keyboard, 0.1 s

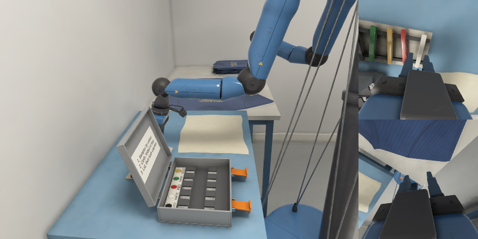R 393 446 1493, 0 100 0, 77 0 64, 45. L -121 522 986, -16 99 4, 24 0 97, 28. Base. Camera 579, -3 41 91, 100 7 0

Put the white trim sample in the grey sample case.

L> f1
